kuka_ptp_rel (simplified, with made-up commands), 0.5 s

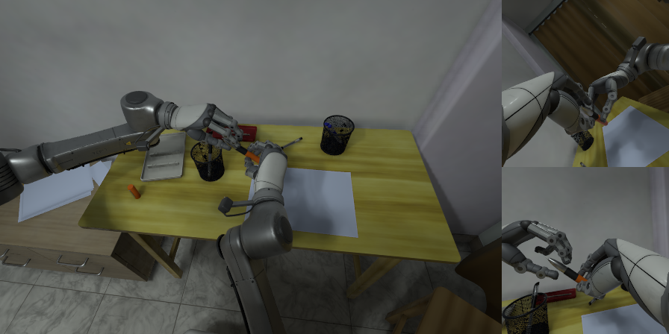R joints 1 6 -25 120 -29 -38 72, 608 -109 157, 70 50 -51, 71 -43 56, 9, tips 16 33 135, 25 59 135, 5 59 134, -12 69 132. L joints 54 37 -62 81 -26 43 80, 608 -59 191, 2 -73 -69, 12 68 -72, 26, tips 15 -29 134, 26 -71 135, 7 -72 135, -11 -44 71. Torso joints 649. Base. Camera 199 -199 627, 61 14 -78, 16 -99 -6

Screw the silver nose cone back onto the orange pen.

R: PTP_REL {A1 0.04, A2 0.00, A3 0.02, A4 -0.07, A5 0.03, A6 0.01, A7 0.01}
R: GRIP(0.1)
L: PTP_REL {A1 5.83, A2 9.45, A3 -15.92, A4 24.09, A5 11.01, A6 -52.25, A7 39.57}
